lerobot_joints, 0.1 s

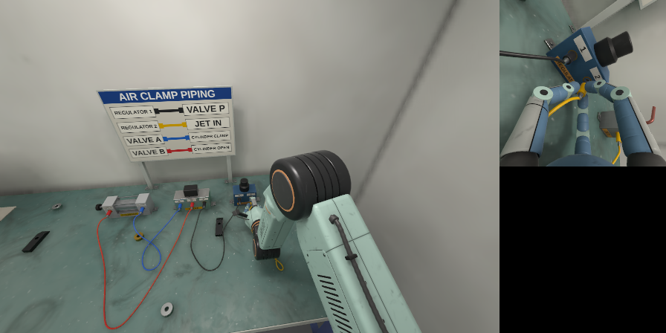R joints -15 43 120 14 -65 56, 602 118 897, 96 4 -29, 18 -86 48, 10, tips 0 -14 146, 12 5 146, -11 7 146. Torso joints 260. Base. Head -7 38. Camera 59 199 1522, 79 -10 -61, -13 -99 0
{"j1.pos": -15.0, "j2.pos": 43.3, "j3.pos": 119.8, "j4.pos": 13.9, "j5.pos": -65.3, "j6.pos": 55.6, "grip.pos": 7, "thumb_x.pos": 0.0, "thumb_y.pos": -13.8, "thumb_z.pos": 146.2, "index_x.pos": 11.7, "index_y.pos": 5.4, "index_z.pos": 145.5, "middle_x.pos": -11.0, "middle_y.pos": 6.8, "middle_z.pos": 146.1, "t1.pos": 259.8, "forward.pos": 0.0, "left.pos": 0.0, "turn_left.pos": 0.0, "pan.pos": -7.4, "tilt.pos": 37.5}

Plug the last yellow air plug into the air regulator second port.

{"j1.pos": -14.8, "j2.pos": 43.3, "j3.pos": 119.3, "j4.pos": 13.8, "j5.pos": -65.0, "j6.pos": 55.6, "grip.pos": 0, "thumb_x.pos": 0.0, "thumb_y.pos": -10.3, "thumb_z.pos": 144.8, "index_x.pos": 7.5, "index_y.pos": 3.7, "index_z.pos": 143.5, "middle_x.pos": -5.8, "middle_y.pos": 3.1, "middle_z.pos": 143.1, "t1.pos": 259.8, "forward.pos": 0.2, "left.pos": 0.0, "turn_left.pos": 0.0, "pan.pos": -7.4, "tilt.pos": 37.5}
